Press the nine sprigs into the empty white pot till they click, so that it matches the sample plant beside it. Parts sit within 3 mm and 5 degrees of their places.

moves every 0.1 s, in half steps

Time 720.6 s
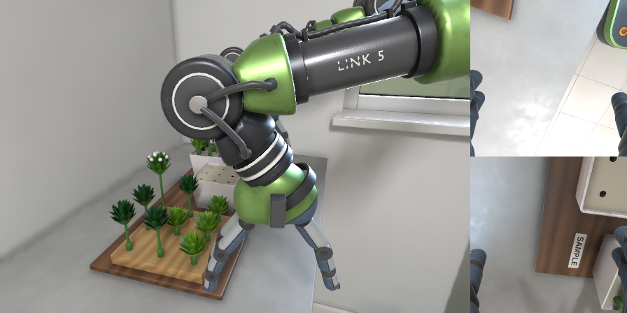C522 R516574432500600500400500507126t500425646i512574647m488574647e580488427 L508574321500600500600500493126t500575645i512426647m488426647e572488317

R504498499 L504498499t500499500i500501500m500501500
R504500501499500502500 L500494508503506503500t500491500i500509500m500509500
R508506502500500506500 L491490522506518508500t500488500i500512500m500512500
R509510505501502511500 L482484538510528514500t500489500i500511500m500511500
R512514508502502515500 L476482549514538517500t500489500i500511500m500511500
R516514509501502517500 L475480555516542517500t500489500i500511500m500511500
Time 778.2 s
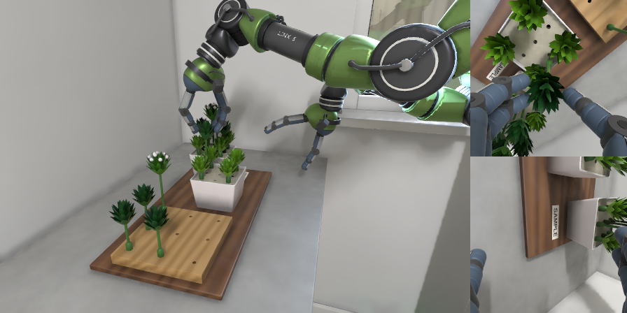C522 R535574439431572511429430512126t500425646i512574647m488574647e644542420 L480552418495599513407500464033t500523648i512473649m488474649e563513360

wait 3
L501498496
hold
hold
L503510497
L503520499
L503530499
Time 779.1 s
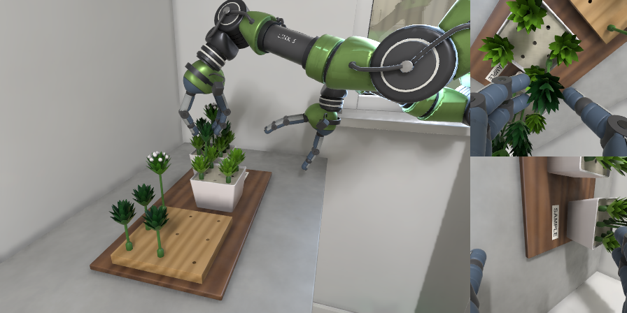C522 R535574439431572511429430512126t500425646i512574647m488574647e644542420 L480554417495599513407500464033t500523648i512473649m488474649e564514360

L503530499
L503530497
L503528497
L503520499
hold
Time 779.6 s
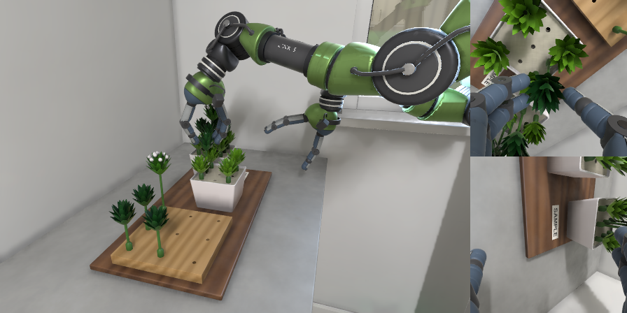C522 R535574439431572511429430512126t500425646i512574647m488574647e644542420 L480560417495599513407500464033t500523648i512472649m488474649e564515359

hold
hold
hold
Lt500494499i500505499m500505499
Lt500498500i500502500m500502500
Lt500500499i500500499m500499500
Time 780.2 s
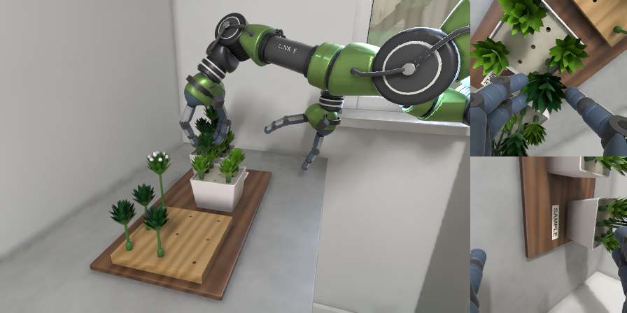C522 R535574439431572511429430512126t500425646i512574647m488574647e644542420 L480560418495599513407500464038t500526649i512471649m488472649e564515360

Lt500501500i500499500m500498500
Lt500502499i500497499m500497499
Lt500503499i500496499m500497499
Lt500511498i500491498m500492498
Lt500508498i500496498m500496498
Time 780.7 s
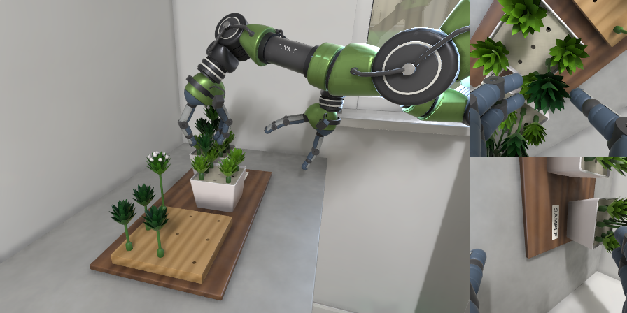C522 R535574439431572511429430512126t500425646i512574647m488574647e644542420 L480560418495599513407500464051t500533647i512464648m488466648e564515360

Lt500504499i500501499m500499499
Lt500499499i500504499m500502499
hold
Li500502500m500502500
L503494497t500499500m500501500
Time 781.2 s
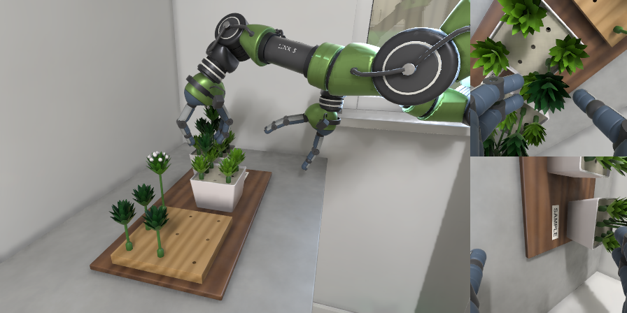C522 R535574439431572511429430512126t500425646i512574647m488574647e644542420 L480560418495599513407500464050t500534646i512467647m488467647e564515360

L503470497i500501500m500501500
L509446499
L532444510
L555456519
L555482517
